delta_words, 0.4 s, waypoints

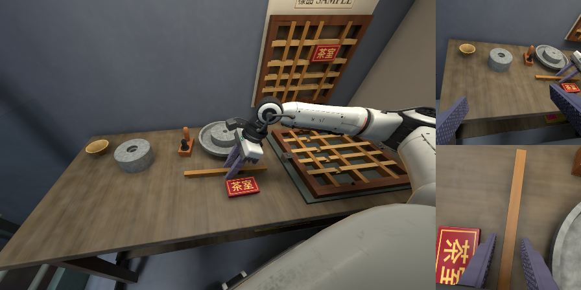R 38 427 333, -37 93 -4, -10 0 100, 39. L -389 116 -45, 21 55 81, 93 -37 1, 128. Base. Head -26 42. Camera 1248, 0 67 74, 100 0 0

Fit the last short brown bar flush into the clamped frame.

R away 1 tipaway 0 close 39 B500500500
